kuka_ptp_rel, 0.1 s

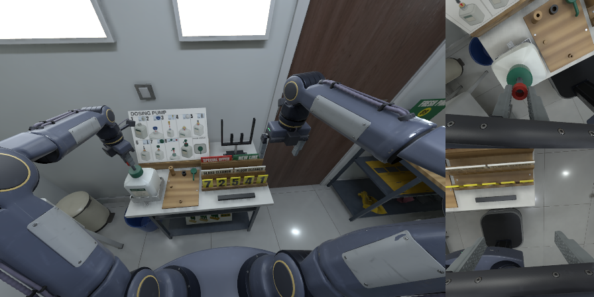R joints 3 2 17 93 -20 90 15, 377 -237 1180, 0 0 -100, 0 -100 0, 110. L joints 10 25 2 78 -21 75 -39, 504 345 1061, 0 0 -100, -59 -81 0, 24. Torso joints 536. Base. Camera 53 -9 1552, 70 -8 -71, -11 -99 0

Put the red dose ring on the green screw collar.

L: PTP_REL {A1 0.32, A2 0.52, A3 -0.16, A4 0.93, A5 -0.10, A6 -1.52, A7 0.10}
L: GRIP(18.8)
